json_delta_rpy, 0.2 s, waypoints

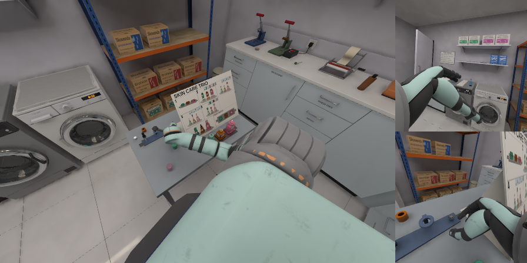R 485 -299 70, 56 19 -81, 32 -95 0, 16, tips 12 19 105, 13 59 106, 5 37 62. L 285 454 470, 65 -61 -46, -76 -51 -40, 81, tips 13 10 103, 18 -89 104, 3 -89 105. Base. Head -49 51. Camera 45 -55 657, 41 -47 -78, -75 -66 1

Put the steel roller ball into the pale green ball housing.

{"right": {"position": {"x": 19.7, "y": -26.3, "z": -8.3}, "rotation": {"roll": -0.1, "pitch": -0.1, "yaw": -2.2}, "thumb": {"thumb_x": 0.1, "thumb_y": -0.2, "thumb_z": 0.0}, "index": {"index_x": -0.1, "index_y": 0.0, "index_z": 0.0}, "middle": {"middle_x": -0.4, "middle_y": 0.1, "middle_z": -0.3}}, "left": {"position": {"x": 0.1, "y": -0.9, "z": 0.2}, "rotation": {"roll": 0.1, "pitch": -0.1, "yaw": 0.0}}, "base": {"forward": 0.0, "left": 0.1, "turn_left": 0.0}, "head": {"pan": 0.1, "tilt": 0.0}}
